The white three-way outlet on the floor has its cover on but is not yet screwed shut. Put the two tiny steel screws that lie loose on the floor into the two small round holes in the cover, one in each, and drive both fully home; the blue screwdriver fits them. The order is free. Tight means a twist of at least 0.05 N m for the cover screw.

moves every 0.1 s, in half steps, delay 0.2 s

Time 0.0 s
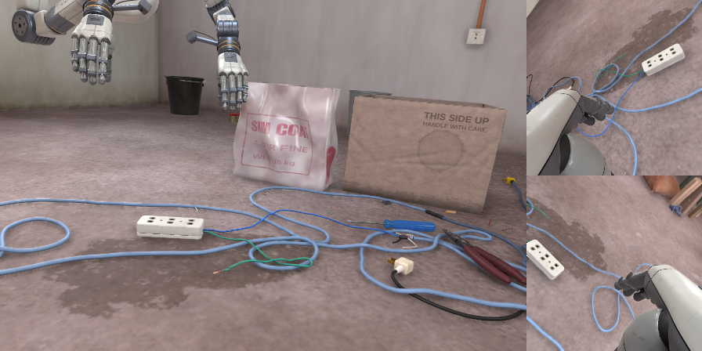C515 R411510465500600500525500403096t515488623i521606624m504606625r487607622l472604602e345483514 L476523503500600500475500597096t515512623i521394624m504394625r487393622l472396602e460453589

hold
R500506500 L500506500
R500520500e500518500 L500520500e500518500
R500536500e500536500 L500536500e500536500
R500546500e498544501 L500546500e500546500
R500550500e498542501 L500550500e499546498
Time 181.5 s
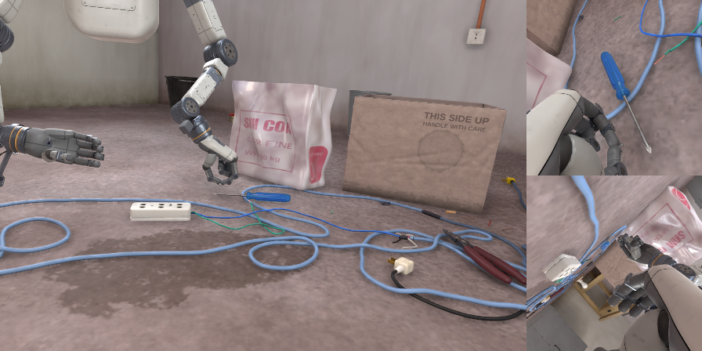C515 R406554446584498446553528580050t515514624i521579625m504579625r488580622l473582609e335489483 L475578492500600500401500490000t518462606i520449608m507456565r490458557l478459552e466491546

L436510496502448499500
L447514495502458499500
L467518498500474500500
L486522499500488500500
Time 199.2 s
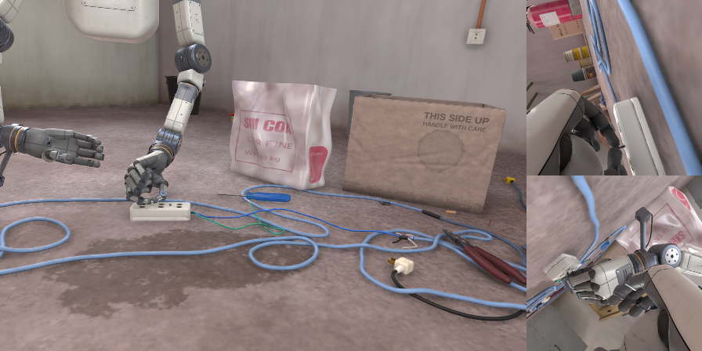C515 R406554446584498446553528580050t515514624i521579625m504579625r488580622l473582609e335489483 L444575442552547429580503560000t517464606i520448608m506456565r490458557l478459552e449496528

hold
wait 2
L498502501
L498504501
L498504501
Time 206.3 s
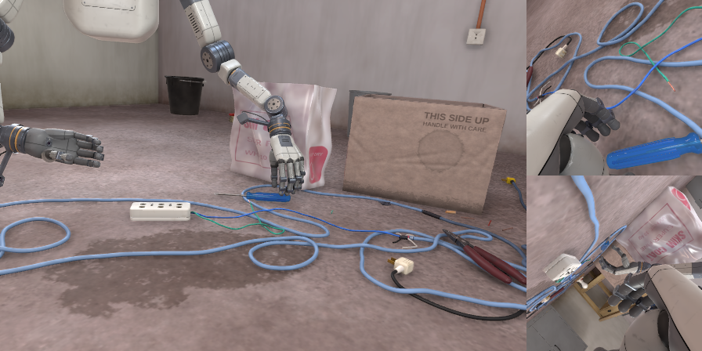C515 R406554446584498446553528580050t515514624i521579625m504579625r488580622l473582609e336489483 L516575486500600500468500595052t515486624i521420625m504419625r487419622l472417610e464492543

L501520502
L500512500
hold
hold
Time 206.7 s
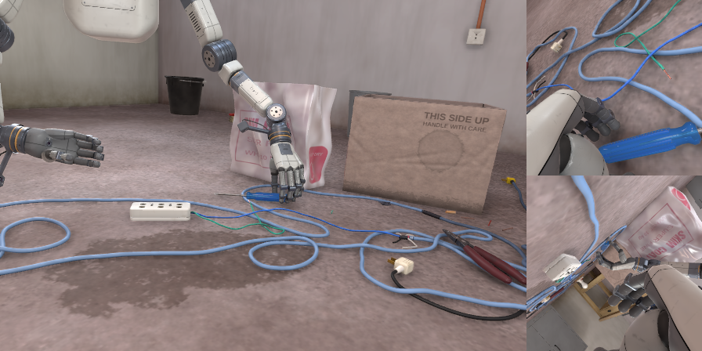C515 R406554446584498446553528580050t515514624i521579625m504579625r488580622l473582609e336489483 L516580487500600499468501595052t515486624i521420625m504419625r487419622l472417610e466491539

hold
Lt500495500i500505500m500505500r500505500l500504500
hold
Lt500495500i500505500m500505500r500505500
Lt500496500i500505500m500505500r500506500l500504500
Lt500496500i500505500m500505500r500506500
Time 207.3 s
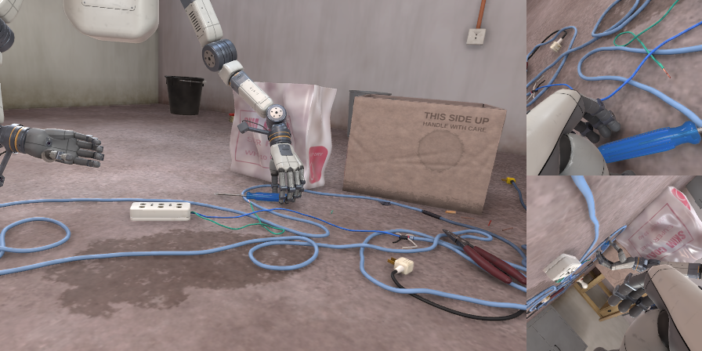C515 R406554446584498446553528580050t515514624i521579625m504579625r488580622l473582609e336489483 L516580486500600499468501595045t515483625i521424625m504423625r487423622l472420610e466491538

Lt500496500i500505500m500505500r500506500l500504500
Lt500496500i500505500m500505500r500506500l501504500
Lt500496500i500505500m500505500r500506500l501504500
Lt500495500i500505500m500505500r500506500l500504500
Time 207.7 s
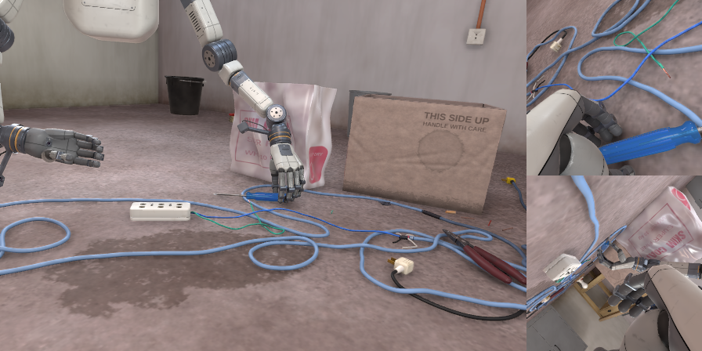C515 R406554446584498446553528580050t515514624i521579625m504579625r488580622l473582609e336489483 L516580487500600499468501595035t515479625i521429625m504429625r487429622l472424610e466491538

Lt500498500i500505500m500505500r500506500l500504500
Lt499500500i500505500m500505500r500500499l500505500
Li500505500m500505500l500505500
Li500505500m500505500l500506500
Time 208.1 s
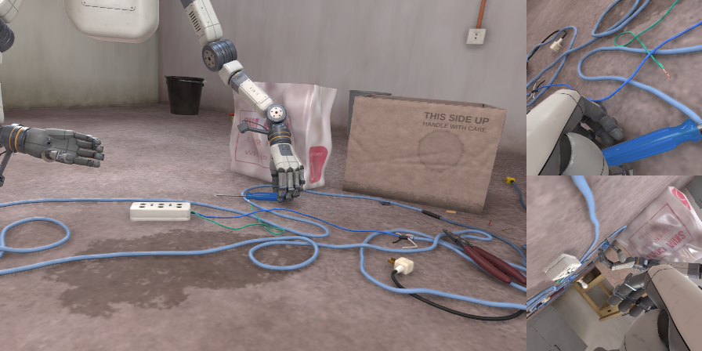C515 R406554446584498446553528580050t515514624i521579625m504579625r488580622l473582609e336489483 L516580486500600499468501595026t515476625i521436625m504435625r487435622l472429610e466491538

Li500505500m499500500l500506500
Li500505500l500506500
Lt500495499i500501499m500502499l500508500
Lt501488498i500504498m500504499
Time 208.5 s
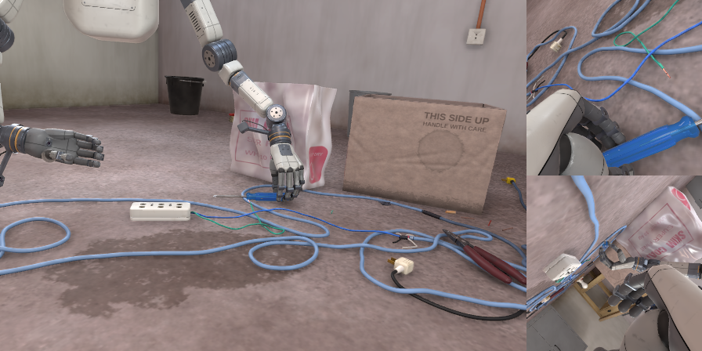C515 R406554446584498446553528580050t515514624i521579625m504579625r488580622l473582609e336489483 L516580486500600499468501595023t515477625i521441626m504439626r487434621l472436610e466491538

Lt501482496i500507497m500506498r500501500
Lt502480495i500510497m500506498
hold
Li499511496m501507497r500501500l500501500
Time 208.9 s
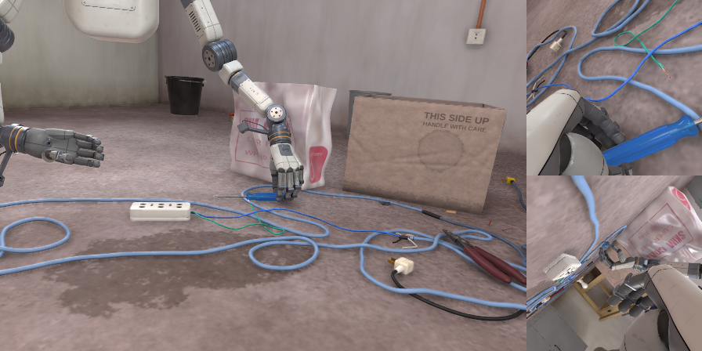C515 R406554446584498446553528580050t515514624i521579625m504579625r488580622l473582609e336489483 L516580487500600500468501595020t515475625i521441625m504439626r487434621l472444610e466491538

Lr500501500
hold
hold
hold
Lr500501500
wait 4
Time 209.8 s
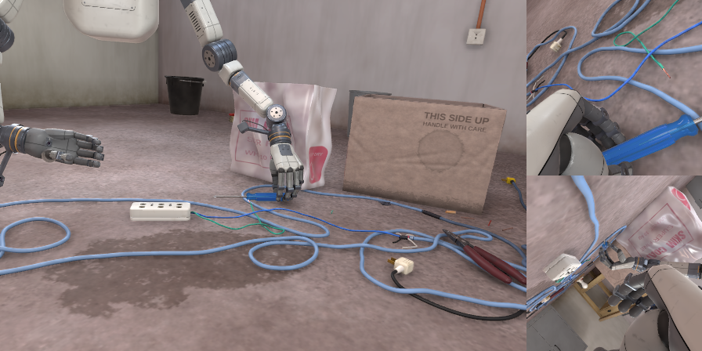C515 R406554446584498446553528580050t515514624i521579625m504579625r488580622l473582609e336489483 L516580487500600500468501595019t515475625i521442625m504439625r487437621l472445610e466491538

L498494496
L494486494
L491476491
L490470490
L490464490
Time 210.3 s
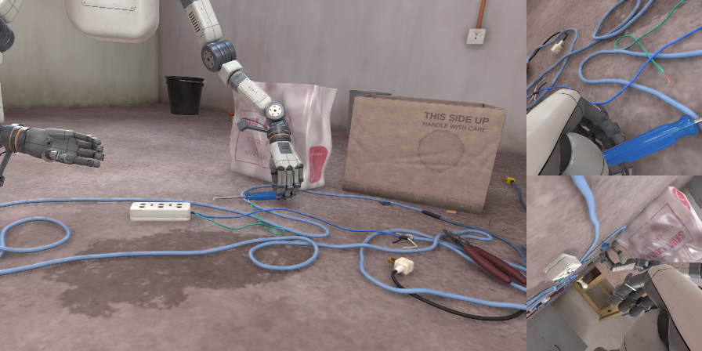C515 R406554446584498446553528580050t515514624i521579625m504579625r488580622l473582609e336489483 L515578486500600500468500595019t515475625i521442625m504439625r487437621l472445610e465491539

L489460488
L489462488501500502500
L489466488
L491474491
